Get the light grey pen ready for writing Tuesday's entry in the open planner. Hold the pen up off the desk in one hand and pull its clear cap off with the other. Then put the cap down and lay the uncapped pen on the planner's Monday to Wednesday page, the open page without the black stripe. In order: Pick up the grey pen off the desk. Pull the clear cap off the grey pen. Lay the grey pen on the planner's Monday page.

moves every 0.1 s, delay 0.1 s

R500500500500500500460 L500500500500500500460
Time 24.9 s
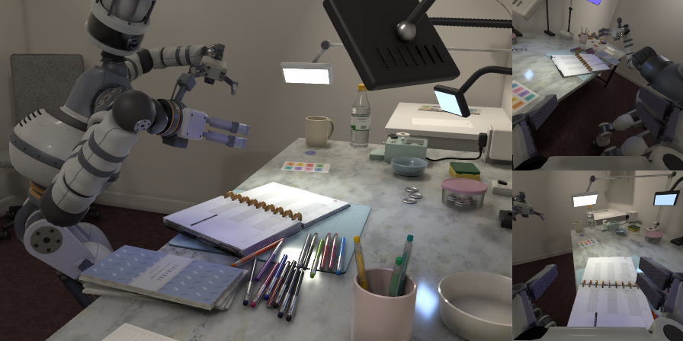C517 R483554499553530579581510442120e410586475 L467551637508536407407469480120e397538707

R503502499498499501460e499493497 L501501498502501498460
R507506497494499501460e497485494 L503502494504502495460
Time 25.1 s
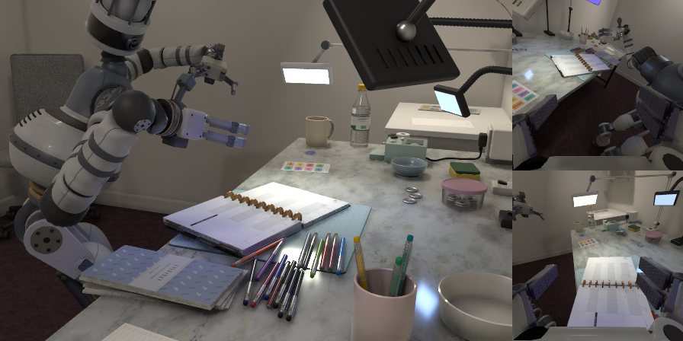C517 R483555499553530579581509442120e410585475 L467551637508536407407470480120e398538707

R515512493487498503500e499473489 L507504486509504489500
R522519489481496504460e506465486 L510507479514507482460
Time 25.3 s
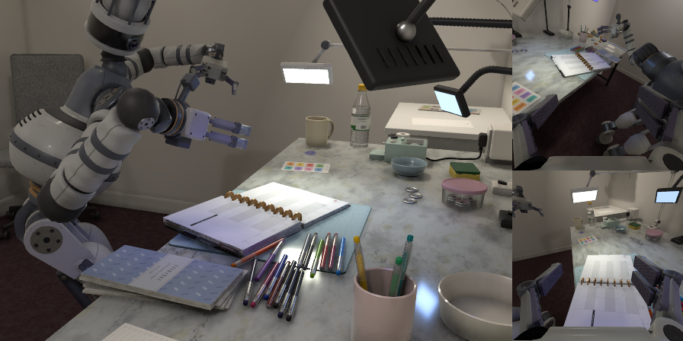C517 R485557498551537578582506443085e410581473 L468552635508540409405476481102e399537706

R529524486475495506460 L513509473518509477460
R533528484472494506460 L515510470520510474460
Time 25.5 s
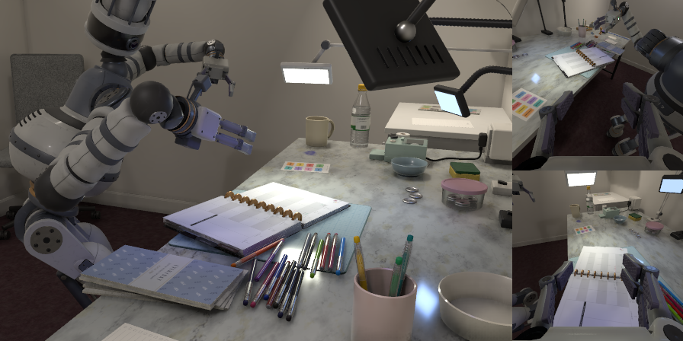C517 R491561495547550573584501446080e413573470 L471554630509550414401493485080e403534704

R534528483470495506460 L516510469521510473460
R534529483469494507460 L516510468521511473460
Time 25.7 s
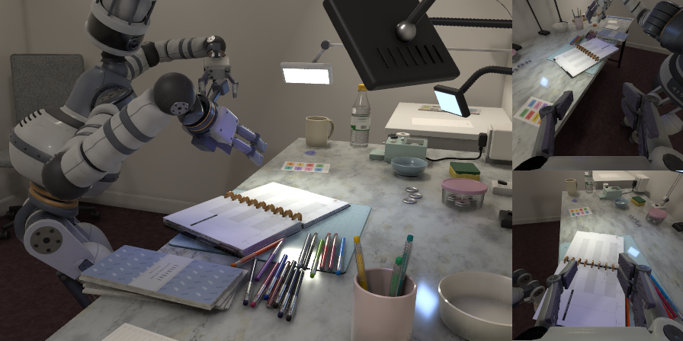C517 R497567492541565563586494450043e419567468 L474556624513559421401512493069e407529700

R534528482469495507463 L516510468521510473466e517477479
R535528482469494507500 L516510468521510472500e516477477
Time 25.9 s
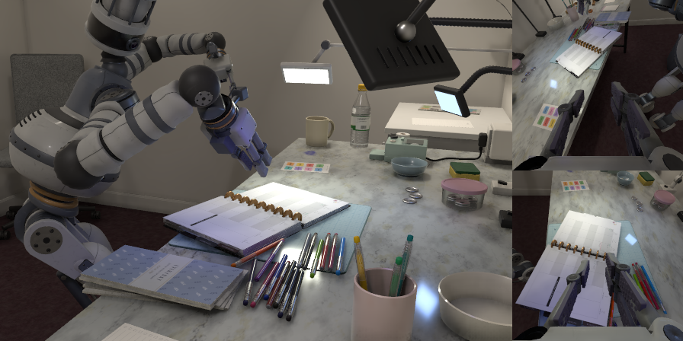C517 R504572489535579550589489455016e426562467 L477558617519567428405530503035e411525696

R535528482469495506500 L516509469521510472500e514475475
R534528483470495505500 L516509469521511473500e513473471
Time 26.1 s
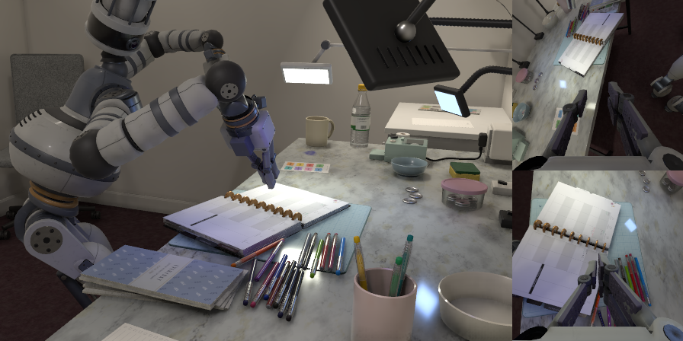C517 R511578485529589535591485462002e434558468 L481560611527573437412546515035e414520691

R531528484473495505500 L516509469521510473500e511470467
R528528486476495504500 L516510469521510473500e510471464
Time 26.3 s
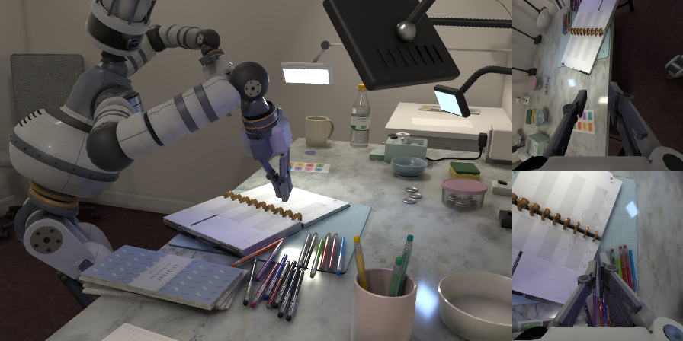C517 R517583482525595519593482469002e441555469 L484562605536576445423557529035e416515685

R524528488481497503500 L516508469521510472500e512476463
R519528490485498502500 L516508469521511473500e516486465
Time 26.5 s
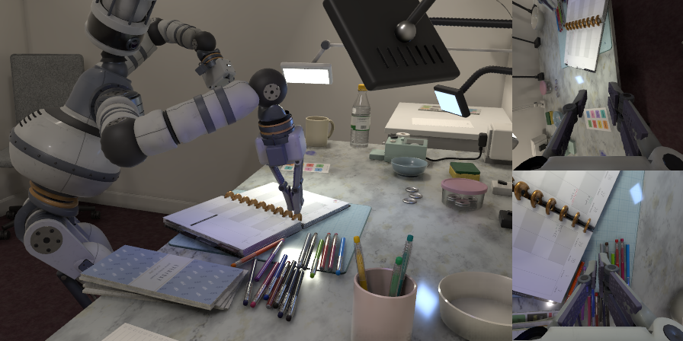C517 R522589480522597507595480474002e445554471 L487563599546576454437565543035e419510678

R515524493489498501500 L515508470521510473500e519496468
R511519495492498501500 L515508471519510474500e523506472
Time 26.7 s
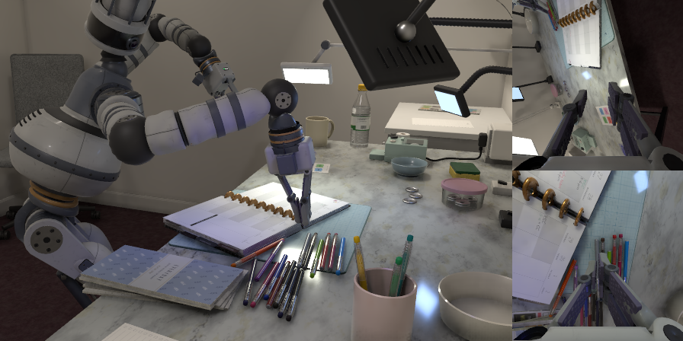C517 R525594478520598499595480477002e448554472 L490565593556573461453567557035e423509671

R507511497 L512506475515508479500e522512479
R503505498498500500500 L509503482511506485500e517510485
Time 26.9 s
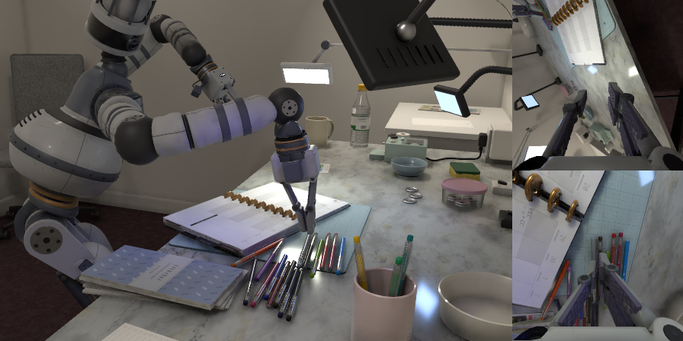C517 R527597478520598496596480479002e449554472 L493566588564568465466566567035e427511667

L506502490506503491500
L503500496502501495500
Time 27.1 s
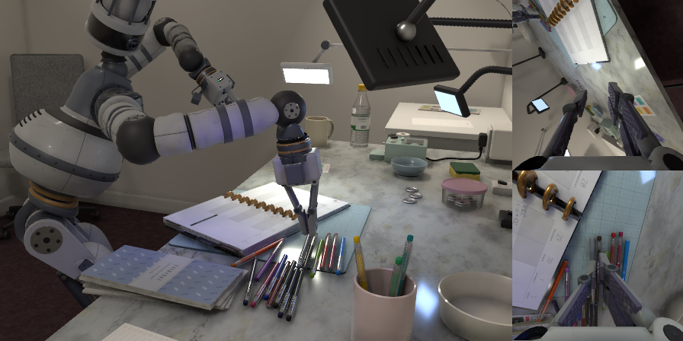C517 R527597477520598496596480479002e450554472 L494567585568565467473565571035e429512665

hold
hold
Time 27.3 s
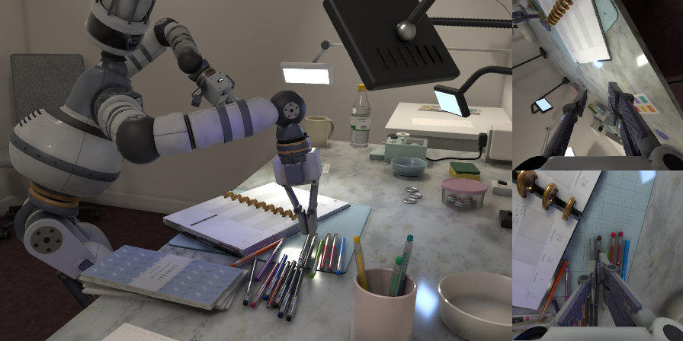C517 R527597477520598496596480479002e449554472 L494567585569564467474565571035e429512664

hold
R501501500
R501502499500501499500
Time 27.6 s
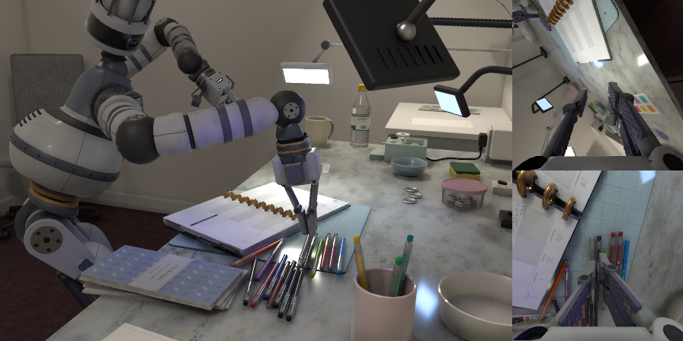C517 R527597477520598496596479479002e449554472 L494567585569564467474565571035e429512665

R502504498
R501504498
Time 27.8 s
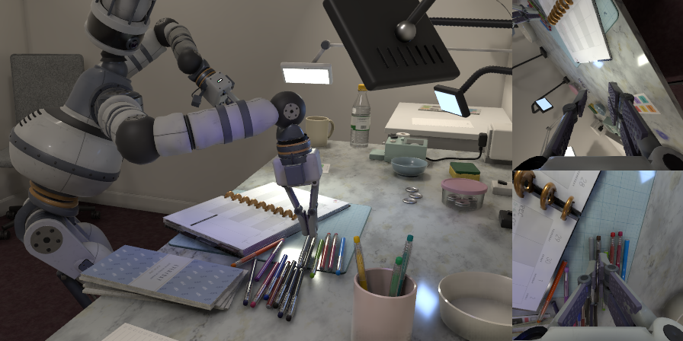C517 R527598477521598495595479478002e449554472 L494567585569564467474565571035e429512665

R501504499500501500500
R500505500
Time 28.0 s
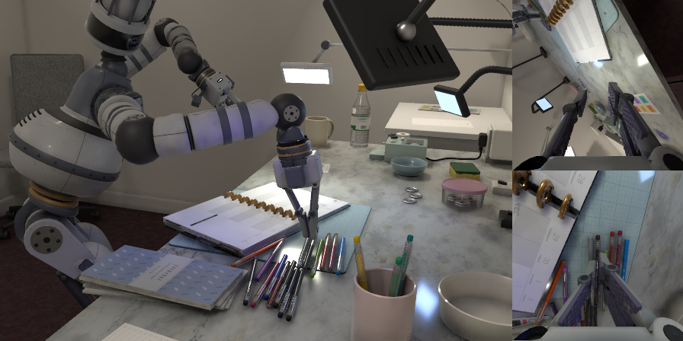C517 R527599477521598495595479478002e449554472 L494567585569564467474565571035e429512665

R500505500
R500506499
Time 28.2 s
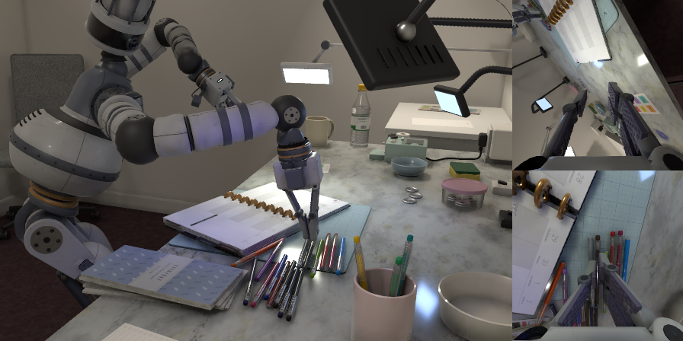C517 R527600477521598495595479477002e449554472 L494567585569564467474565571035e429512665

R500505499
R500506500
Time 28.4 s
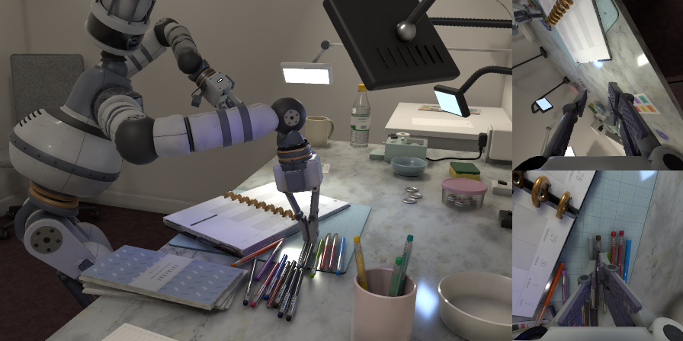C517 R527601477521598495595479477002e449554472 L494567585569564467474565571035e429512665

R500505500
R500500500
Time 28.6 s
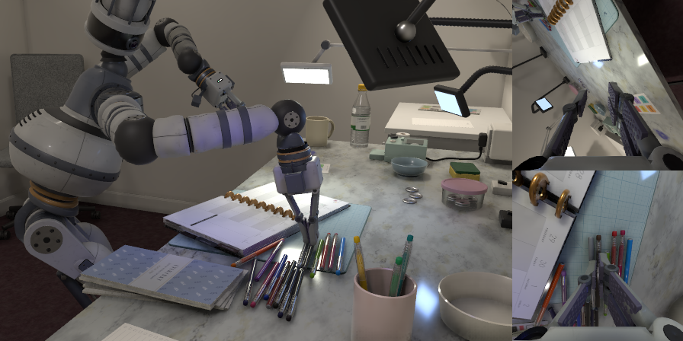C517 R527601477521598495595478477002e449554472 L494567585569564467474565571035e429512665

hold
hold
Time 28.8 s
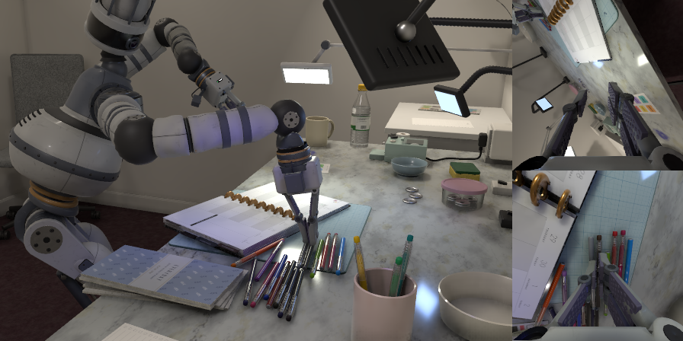C517 R527601477521598495595479477002e449554472 L494567585569564467474565571035e429512665

hold
hold
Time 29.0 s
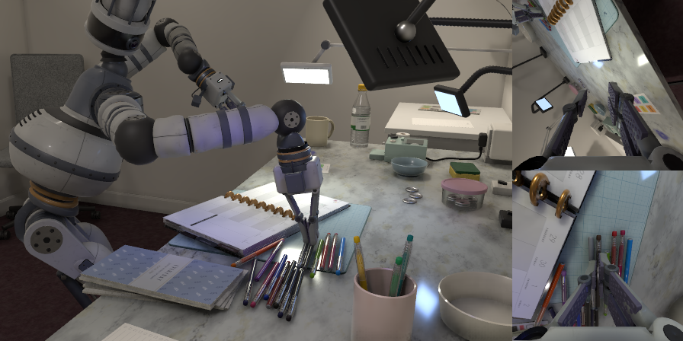C517 R527601477521598495595479477002e449554472 L494567585569564467474565571035e429512665

hold
R498501501500500502500
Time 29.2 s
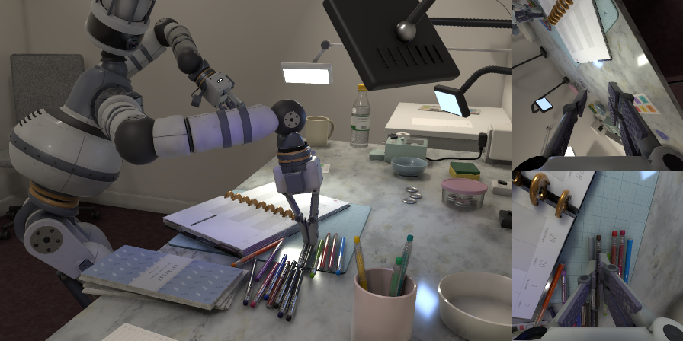C517 R527601477521598495595479477002e449554472 L494567585569564467474565571035e429512665

R495502502501500504500
R492502503501500506500
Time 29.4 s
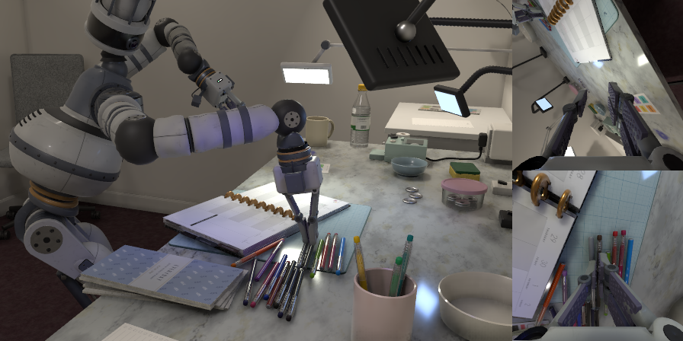C517 R527601477518598495595481477002e449554472 L494567585569564467474565571035e429512665

R491502503502500507500
R490502503502500507500
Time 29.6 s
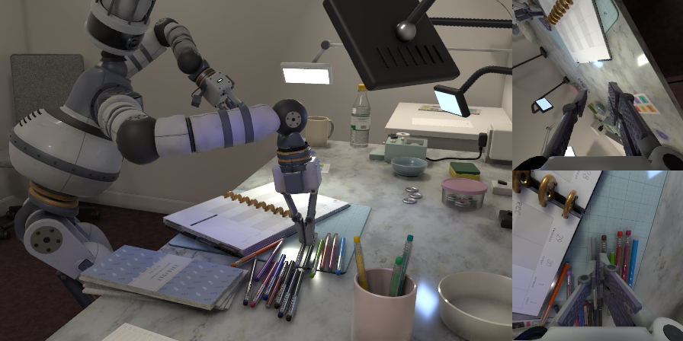C517 R525602477514599496596485477002e450554472 L494567585569564467474565571035e429512665

R490502503502500508500
R491502502502500507500
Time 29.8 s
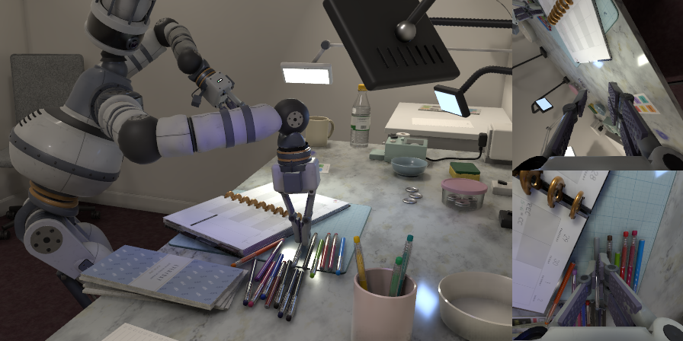C517 R523602478509600497597490477002e451554473 L494567585569564467474565571035e429512665

R493501502502500506500
R496498501
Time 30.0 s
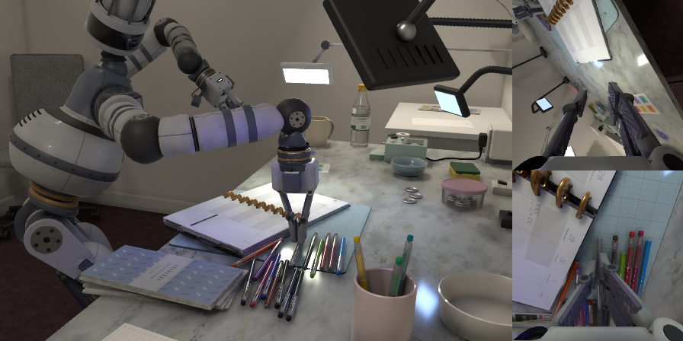C517 R521602478505600499597495477002e452554473 L494567585569564467474565571035e429512665

R499496500500500502512
R502496500
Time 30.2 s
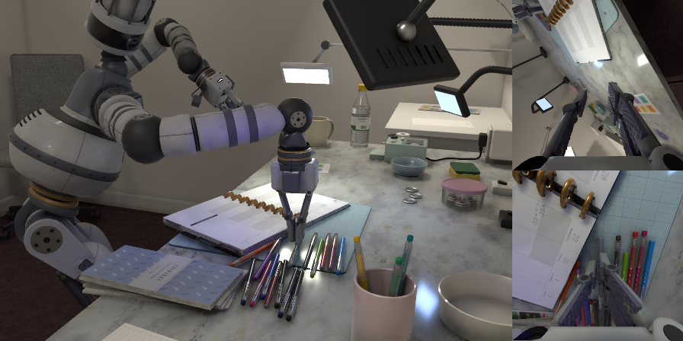C517 R521601478504600499597496477002e452554473 L494567585569564467474565571035e429512665

R504498499
R504500499
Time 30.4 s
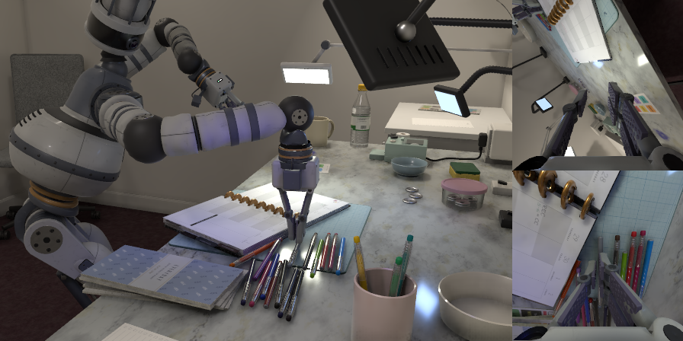C517 R522601478503600499597496477014e453554474 L494567585569564467474565571035e429512665

hold
hold
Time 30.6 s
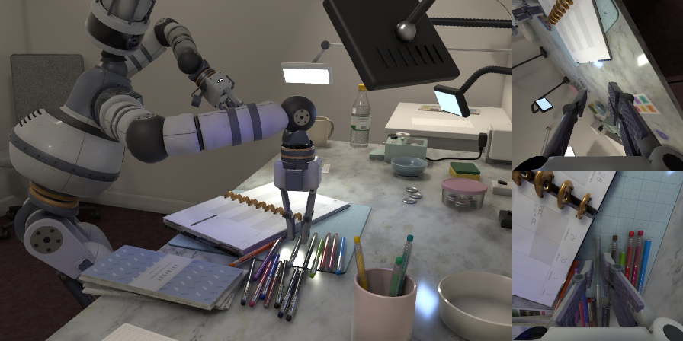C517 R522601478503600499597496477014e454553474 L494567585569564467474565571035e429512665

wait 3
R500501500
R499503500501501500500
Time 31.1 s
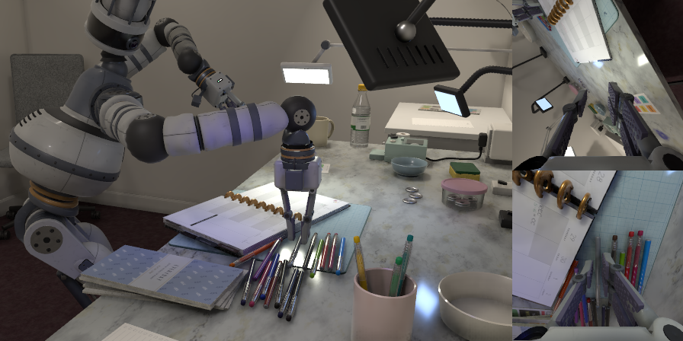C517 R522601478504600499597496477014e454553474 L494567585569564467474565571035e429512665

R499506499
R500507499
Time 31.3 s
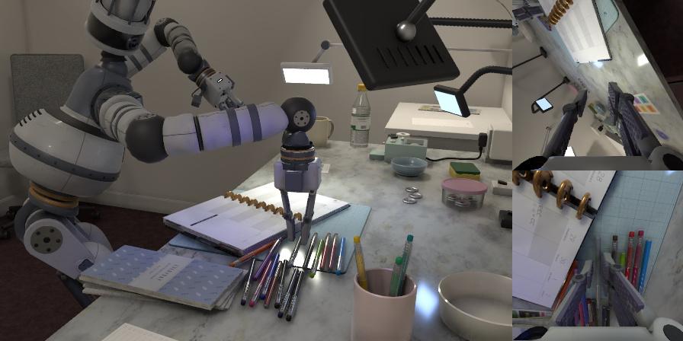C517 R522602478504600500597496476014e453554474 L494567585569564467474565571035e429512665

R500506500
R501504501
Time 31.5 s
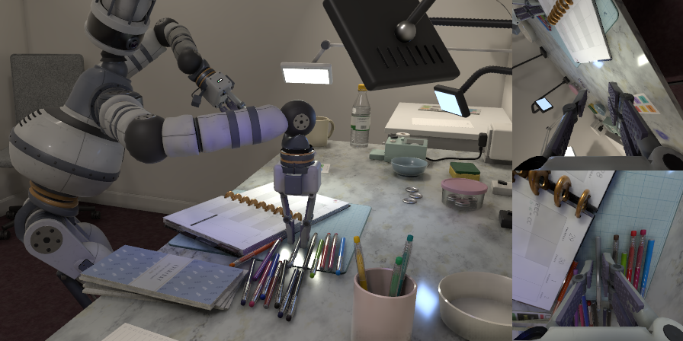C517 R522603478503600500597497476014e453554474 L494567585569564467474565571035e429512665

R500502500
hold
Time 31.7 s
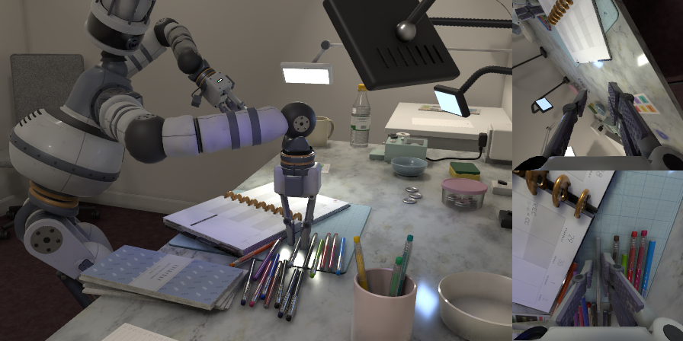C517 R522603478504600500597497476014e453554474 L494567585569564467474565571035e429512665

hold
R500501500500500500486
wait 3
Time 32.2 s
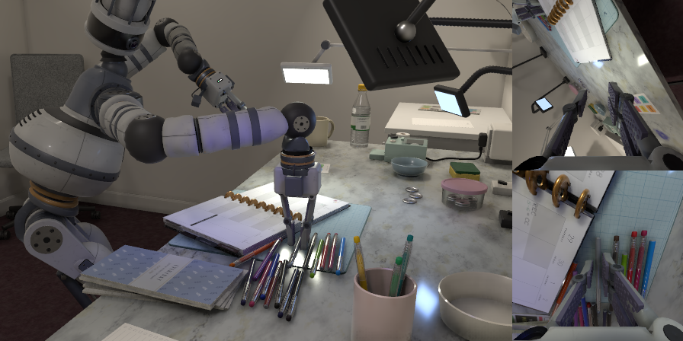C517 R522603478504600500597497476013e453554474 L494567585569564467474565571035e429512665

R500500500
hold
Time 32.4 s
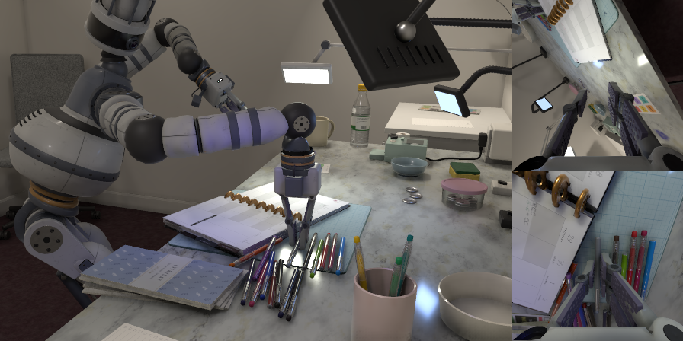C517 R522604478504600500597496476008e453554474 L494567585569564467474565571035e429512665

R500497500
R499493500
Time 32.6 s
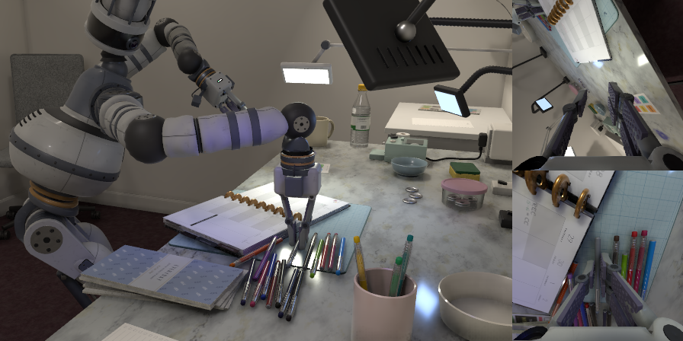C517 R522604478503600500597497476008e453554474 L494567585569564467474565571035e429512665

R499486504
R499478511502501501500
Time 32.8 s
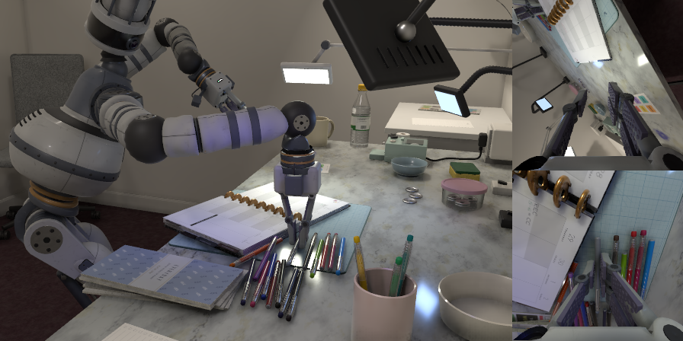C517 R522602478504600500597496476008e453554474 L494567585569564467474565571035e429512665

R500473523504502503500
R501472535507503505500
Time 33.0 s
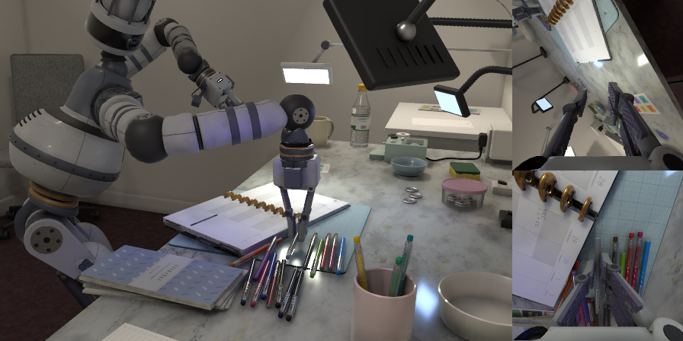C517 R522597481503600501597497475008e455553474 L494567585569564467474565571035e429512665

R502473547510504507500
R502473553511505508500
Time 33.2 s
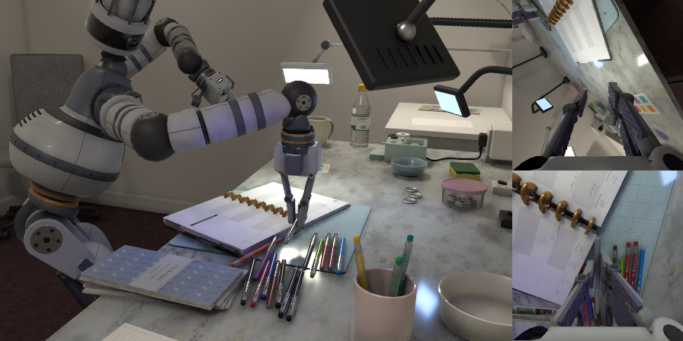C517 R522592488500600506596502473008e459552476 L494567585569564467474565571035e429512665

R502473557512506508500
R502473557512506508500
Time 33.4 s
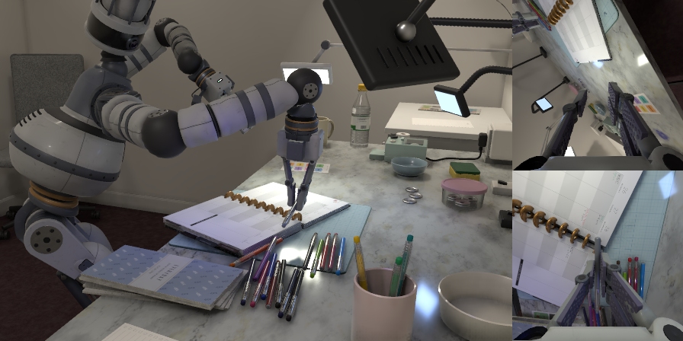C517 R522586498495599513595509470008e463551479 L494567585569564467474565571035e429512665

R502474558513506508500
R502475558513505508500 L501501498
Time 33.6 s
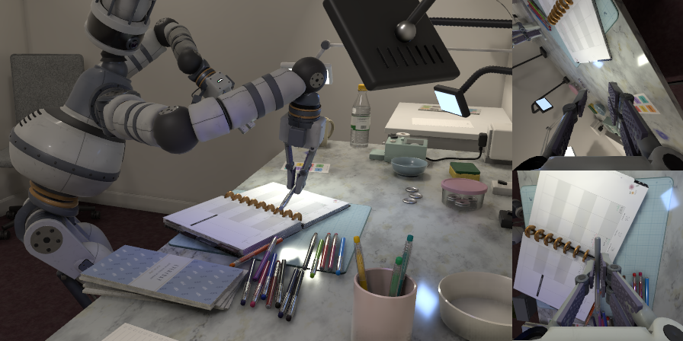C517 R522581510491597521593516467008e468550483 L494567585569564467474565571035e429512665

R502478560513506508500 L503502495500500500495
R503482561514506509500 L506503491
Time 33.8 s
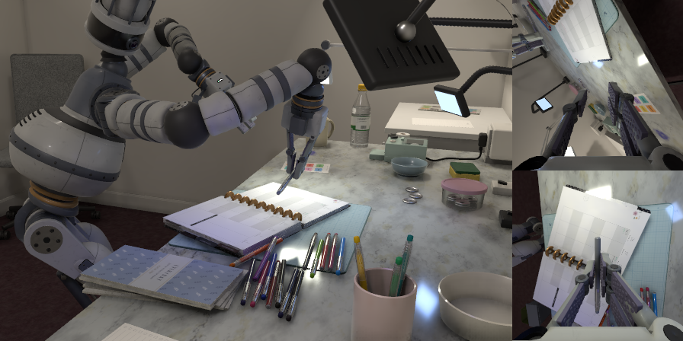C517 R523576521486595529591524465008e472548487 L495567585569564467474565571035e430512664

R503488561515507509500 L509503489
R503492562516508510500 L510504486
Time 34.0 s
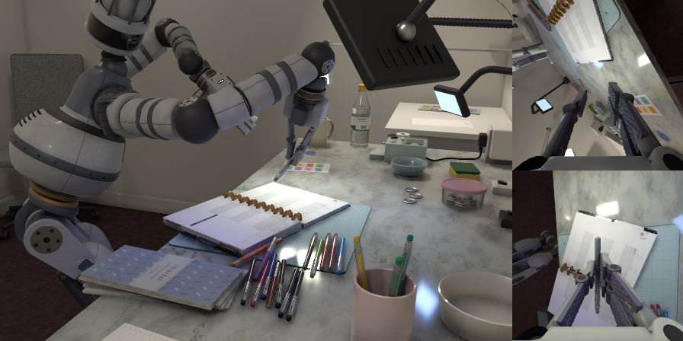C517 R523573533482591538588532464008e476547490 L496568583569564467474565571035e431513661

R502495563516508510500 L511504484
R503495564517508510500 L512505483
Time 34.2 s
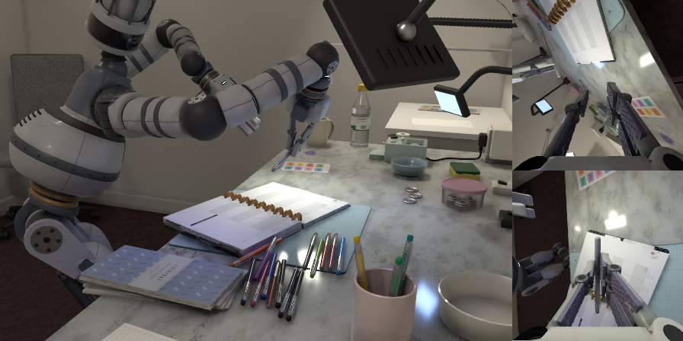C517 R523572545478585548583542463008e479547494 L498568580569564467474565571030e433514658

R503495562517508509500 L512505484
R503496559516508509500 L511505485
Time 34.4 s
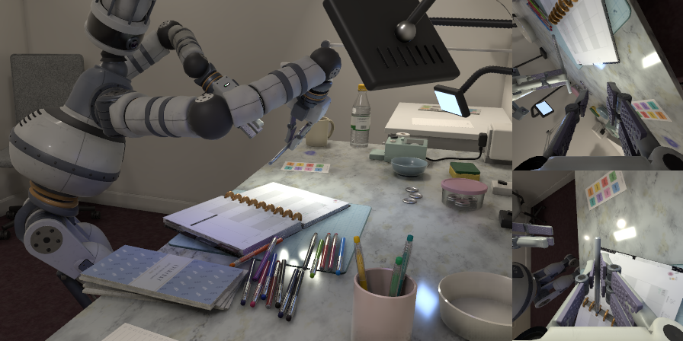C517 R524570557476578557578551464008e481548497 L501570577569564467474565571030e435515655

R502497550514507508500e511508513 L509503487
R502498537510505506500 L506502491
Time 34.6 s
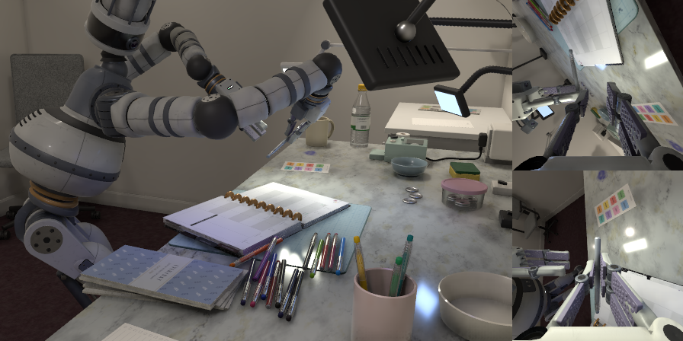C517 R524570568474571566573559466008e483549499 L503571574569564467474565571030e436516652

R502498522507504504500 L503501495
R501499510 L501501497500500500500
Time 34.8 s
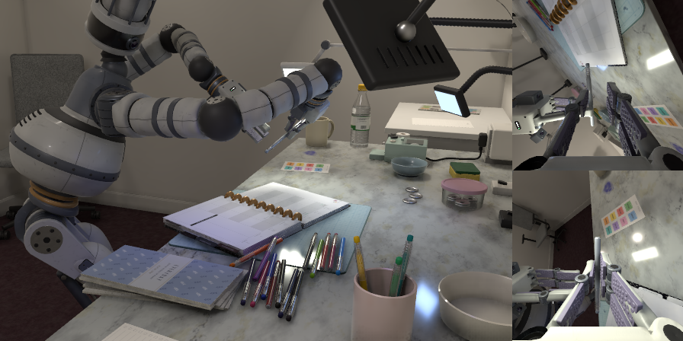C517 R524569575473566570570563468008e484550501 L504571572569564467474565571030e437516651

hold
R500501500500500500500
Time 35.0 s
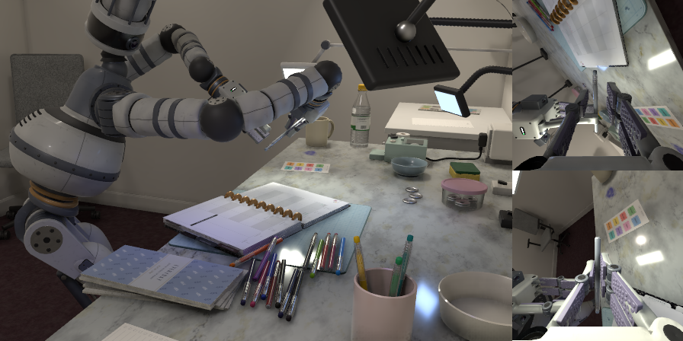C517 R524569576474564572569565468008e484550501 L504571572569564467474565571030e437517650

hold
L501500501500500500488
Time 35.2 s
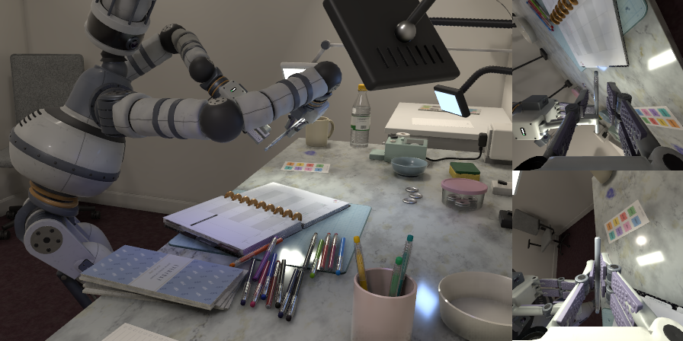C517 R524569576473564572569565468008e484550501 L504571572569564467474565571030e437517650

L503502499
L506504497
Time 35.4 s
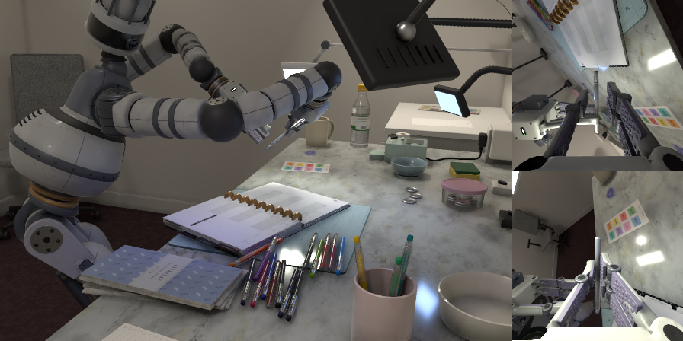C517 R524569576473564572569565468008e484550501 L504571572569564467474565571030e437517650

L510508494
L513510493
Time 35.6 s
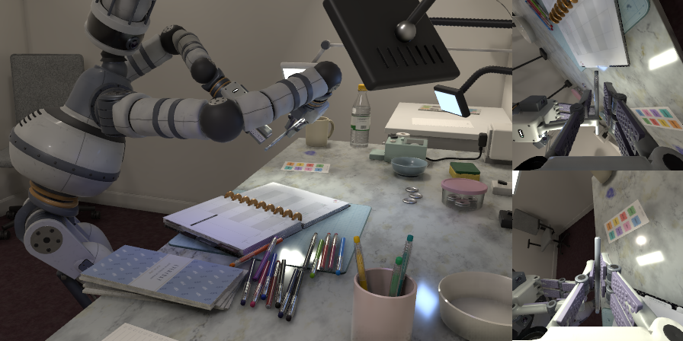C517 R524569576474564572569565468008e484550501 L506572571569565467473565571018e438518649

L512510494
L509507495
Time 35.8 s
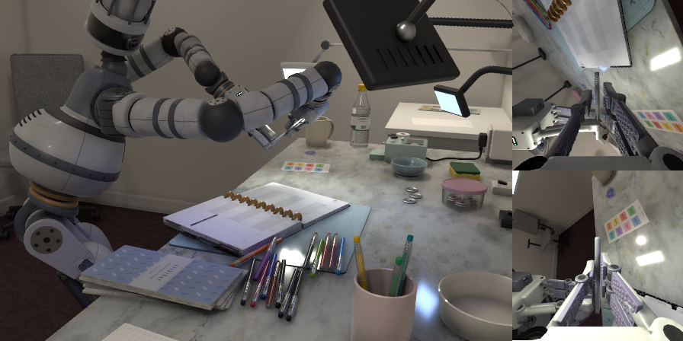C517 R524569576474564572569565468008e484550501 L509575570569565467473565572018e439520647

hold
hold
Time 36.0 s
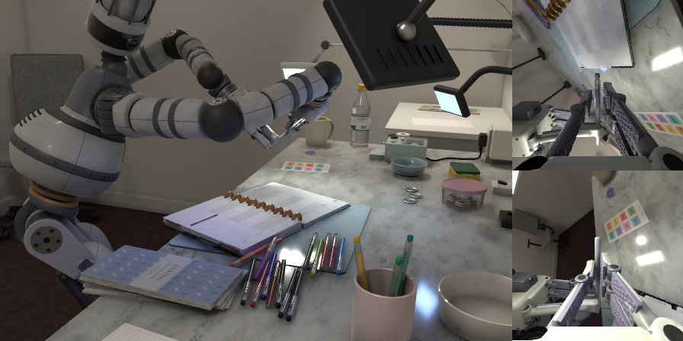C517 R524569576473564572569565468008e484550501 L510576569569565467473565571018e440521646

hold
L500500500500500500482
hold
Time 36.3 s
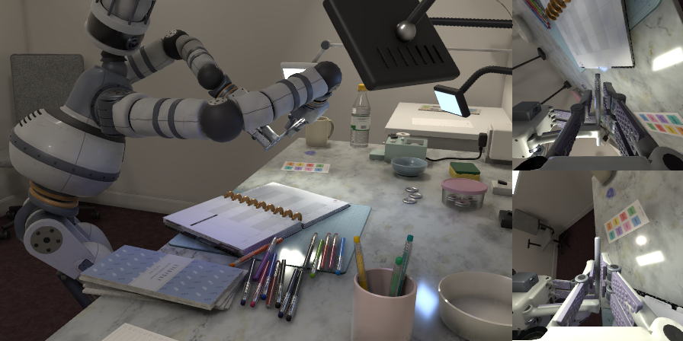C517 R524569576473564572569565468008e484550501 L510575569569565467473565571018e440521646

hold
hold
